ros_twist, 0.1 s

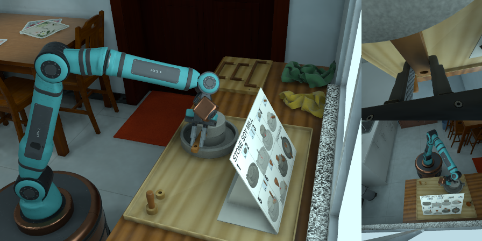R 754 205 884, 5 -62 -79, 100 9 0, 23. Camera 1247 -832 1759, -39 73 -56, 90 43 -7

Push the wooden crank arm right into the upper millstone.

twist: {linear: {x: -0.001, y: 0.022, z: -0.001}, angular: {x: 0.00, y: 0.00, z: 0.00}}
gripper: {position: 0.000}
